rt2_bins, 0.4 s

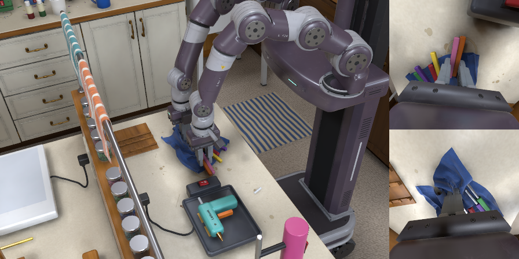R 487 -40 814, -1 4 -100, -100 -2 0, 2. L 475 104 819, -1 0 -100, 100 2 -1, 21. Base. Camera 823 1033 1780, -25 -72 -64, -93 36 -4

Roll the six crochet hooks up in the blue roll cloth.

0 128 128 128 128 128 128 255 128 131 128 128 128 128 255 128 128 128
